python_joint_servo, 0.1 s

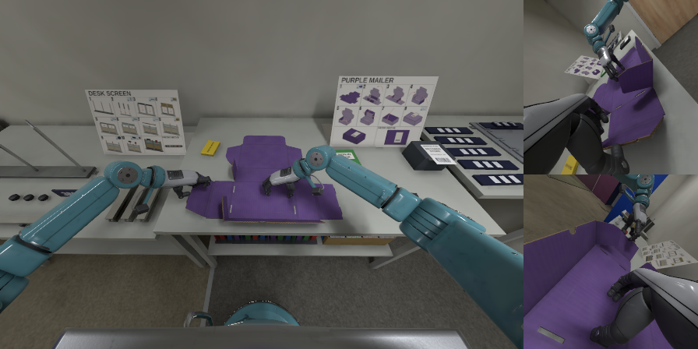R joints 57 25 -61 78 76 -60 -43, 513 -62 17, 1 0 -100, 18 98 1, 60, tips 15 9 125, 21 84 125, 4 84 125. L joints 32 49 -33 100 78 -52 -46, 500 227 55, 21 -9 -97, -42 89 -17, 28, tips 17 -18 106, 16 -78 108, 6 -44 74. Torso joints 289. Base. Head 0 50. Camera 149 1 561, 65 0 -76, 0 -100 0
right.servo_j([0.990, 0.434, -1.068, 1.360, 1.335, -1.045, -0.747])
right.gripper.move(0.060)
right.move_thumb(0.015, 0.009, 0.125)
right.move_index(0.021, 0.084, 0.125)
right.move_middle(0.004, 0.084, 0.125)
left.servo_j([0.559, 0.862, -0.580, 1.747, 1.367, -0.910, -0.801])
left.gripper.move(0.028)
left.move_thumb(0.017, -0.018, 0.106)
left.move_index(0.016, -0.078, 0.108)
left.move_middle(0.006, -0.044, 0.074)
torso.move(0.289)
base.move(0.000, 0.000, 0.000)
head.move(0.001, 0.872)

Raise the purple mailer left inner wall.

right.servo_j([0.971, 0.425, -1.073, 1.321, 1.342, -1.031, -0.785])
right.gripper.move(0.045)
right.move_thumb(0.013, 0.022, 0.124)
right.move_middle(0.005, 0.079, 0.125)
left.servo_j([0.541, 0.872, -0.555, 1.747, 1.420, -0.891, -0.841])
left.gripper.move(0.026)
left.move_thumb(0.019, -0.019, 0.106)
left.move_middle(0.005, -0.043, 0.074)
torso.move(0.288)
head.move(0.004, 0.873)
